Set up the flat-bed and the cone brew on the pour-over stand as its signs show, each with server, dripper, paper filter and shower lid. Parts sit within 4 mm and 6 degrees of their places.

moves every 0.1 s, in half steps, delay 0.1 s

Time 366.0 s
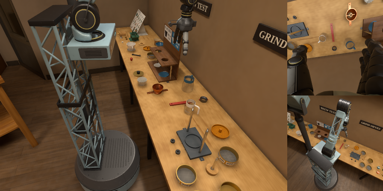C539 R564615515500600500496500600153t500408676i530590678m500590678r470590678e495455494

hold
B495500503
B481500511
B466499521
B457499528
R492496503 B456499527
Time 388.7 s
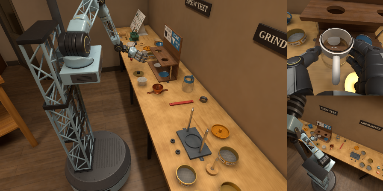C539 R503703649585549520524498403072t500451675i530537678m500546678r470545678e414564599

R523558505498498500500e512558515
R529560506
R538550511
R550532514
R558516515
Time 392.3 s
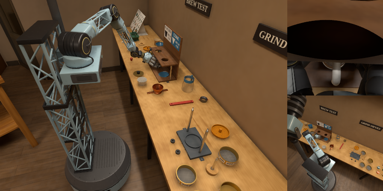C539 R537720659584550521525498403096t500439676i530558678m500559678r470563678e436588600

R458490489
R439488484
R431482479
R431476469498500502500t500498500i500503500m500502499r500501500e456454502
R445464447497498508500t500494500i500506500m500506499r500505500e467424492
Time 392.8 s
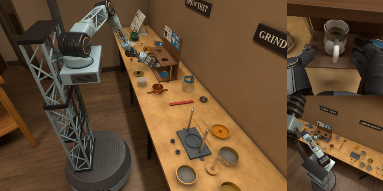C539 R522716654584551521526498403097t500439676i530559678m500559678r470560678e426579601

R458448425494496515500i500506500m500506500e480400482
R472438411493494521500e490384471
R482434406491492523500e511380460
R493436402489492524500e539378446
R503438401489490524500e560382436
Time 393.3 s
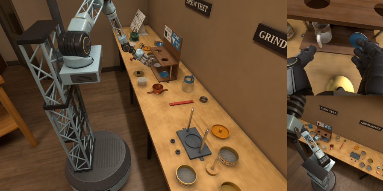C539 R513701631572566523533497406108t500434676i530564678m500565678r470564678e427548592

R519438399489490524500e577386423
R533438397487488524500e587392412
R548444401487488524500
R559452408489488522500
R564460415489488522500
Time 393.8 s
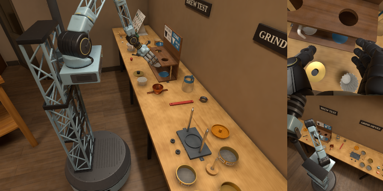C539 R522686605555581523544495411108t500434676i530564678m500565678r470564678e450522568

R572464420488488520500
R579468425488488520500
R586476430486486518500
R590484434486486518500
R597492437486484520500
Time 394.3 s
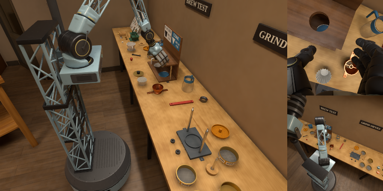C539 R542679585538591518556493418108t500434676i530564678m500565678r470564678e470513546

R607498438484482520500
R613504441484480520500
R612508445484480520500
R612514447484480520500
R615516451486478520500
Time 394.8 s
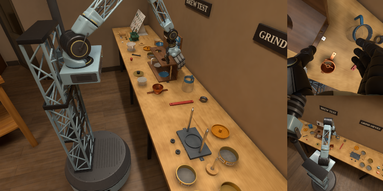C539 R572680568517598509572494431108t500434676i530564678m500565678r470564678e492524533

R611520455488478518500
R603520458488480518500
R584518467492484515500
R562512478495490509500
R535506487497494504500
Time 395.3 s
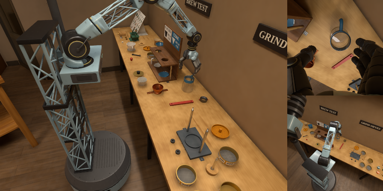C539 R597685557500600501583500444108t500434676i530564678m500565678r470564678e510545527

hold
R500502500
hold
hold
R500508500
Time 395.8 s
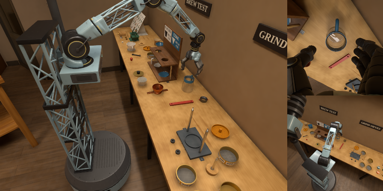C539 R598685556500600500583500445108t500434676i530564678m500565678r470564678e511547526

R502522498
R501544496
R501562496500498498500
R501566496
R502558498t500502500i500499500r500498500
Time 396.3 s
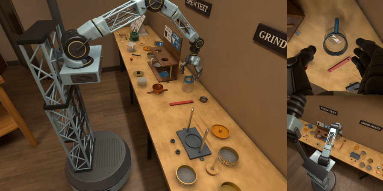C539 R599698556500600500584500446108t500434676i530564678m500565678r470564678e514555527

R500544498t500508500i500496500m500496500r500495500
R500530498t500511500i500492500m500493500r500492500
R500514500t500511500i500490500m500490500r500490500
Rt500507500i500489500m500489500r500489500
Rt500504500i500489500m500488500r500488500
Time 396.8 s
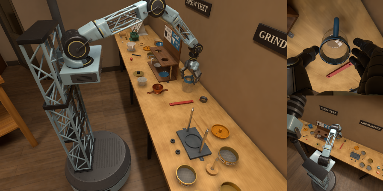C539 R599705555501600500584500446089t500444676i530556678m500557678r470555678e516560528

Rt500504500i500488500m500488500r500488500
Rt500505500i500488500m500489500r500488500
Rt500508500i500488500m500501500r500489500
Rt500499500i500489500m500502500r500489500
Rt500504500i500501500m500496500r500501500
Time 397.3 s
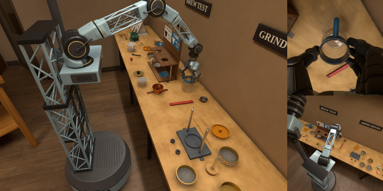C539 R599705556501600500584500446078t500448676i530537678m500549678r470537678e516560528

Rt500512499i500500499m500489499r500499500
Rt500521497i500496499m500488499r500496499
R500492500t500521497i500494499r500494499
R500478500t500521496i500491498m500484498r500491498
R500456500t500520497m500483498r500490498
R500436500
